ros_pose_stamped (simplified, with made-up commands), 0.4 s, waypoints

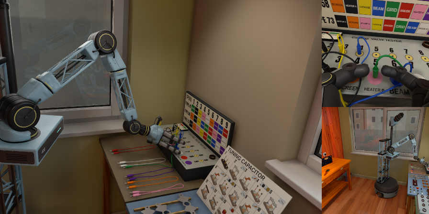R 763 373 874, 86 34 -38, 38 -93 2, 22, tips 0 -24 158, 30 124 157, 0 22 160, -30 123 159. Base. Camera 609 -1118 1631, 4 93 -35, 100 -2 8
pose: {position: {x: 0.7627, y: 0.3731, z: 0.8742}, orientation: {x: -0.814, y: -0.167, z: -0.547, w: 0.097}}
gripper: {position: 0.0219}
thumb: {thumb_x: 0.0000, thumb_y: -0.0237, thumb_z: 0.1579}
index: {index_x: 0.0303, index_y: 0.1245, index_z: 0.1569}
middle: {middle_x: 0.0000, middle_y: 0.0215, middle_z: 0.1600}
ring: {ring_x: -0.0303, ring_y: 0.1226, ring_z: 0.1589}
base: {forward: 0.0000, left: 0.0000, turn_left: 0.000}

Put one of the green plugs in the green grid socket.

pose: {position: {x: 0.7634, y: 0.3730, z: 0.8739}, orientation: {x: -0.864, y: -0.286, z: -0.408, w: 0.071}}
gripper: {position: 0.0216}
thumb: {thumb_x: 0.0000, thumb_y: -0.0236, thumb_z: 0.1578}
index: {index_x: 0.0303, index_y: 0.1247, index_z: 0.1566}
middle: {middle_x: 0.0000, middle_y: 0.0220, middle_z: 0.1599}
ring: {ring_x: -0.0303, ring_y: 0.1257, ring_z: 0.1558}
